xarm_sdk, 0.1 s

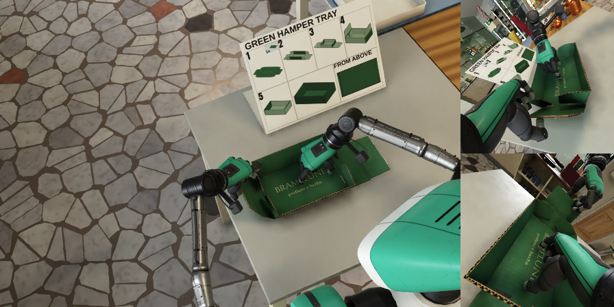R 560 -14 17, 1 0 -100, -1 100 0, 53, tips 14 0 125, 15 94 126, 6 44 72, -10 41 65, -21 39 59. L 574 184 91, 10 -18 -98, -43 88 -20, 26, tips 16 -19 106, 17 -75 107, 6 -43 74, -10 -40 66, -22 -39 60. Base. Camera -138 341 1327, 55 -10 -83, -35 -93 -12
right.set_servo_cartesian([560.4, -14.2, 16.6, 179.9, 0.6, -179.6])
right.set_gripper_position(472)
right.move_thumb(14.5, 0.5, 124.5)
right.move_index(15.0, 93.7, 126.1)
right.move_middle(6.3, 44.0, 72.4)
right.move_ring(-9.8, 40.9, 64.8)
right.move_little(-21.5, 39.5, 58.6)
left.set_servo_cartesian([573.8, 184.1, 91.5, -168.4, 0.6, -153.6])
left.set_gripper_position(226)
left.move_thumb(16.0, -18.6, 106.4)
left.move_index(16.5, -75.0, 107.3)
left.move_middle(6.4, -43.2, 74.4)
left.move_ring(-9.8, -40.4, 66.1)
left.move_little(-21.7, -39.3, 59.6)
base.move(0.0, 0.0, 0.0)

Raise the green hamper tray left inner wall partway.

right.set_servo_cartesian([560.0, -16.6, 4.2, 181.1, 0.2, -179.8])
right.set_gripper_position(487)
right.move_thumb(14.8, -1.2, 124.4)
right.move_index(15.2, 93.8, 126.1)
right.move_middle(6.3, 44.0, 72.1)
right.move_ring(-9.8, 40.9, 64.4)
right.move_little(-21.1, 39.5, 58.2)
left.set_servo_cartesian([576.7, 136.6, 108.2, -166.3, 0.6, -151.5])
left.set_gripper_position(223)
left.move_thumb(17.0, -18.5, 105.8)
left.move_index(16.3, -75.1, 108.1)
left.move_middle(6.4, -43.2, 73.7)
left.move_ring(-10.1, -40.5, 66.3)
left.move_little(-21.5, -39.3, 59.7)
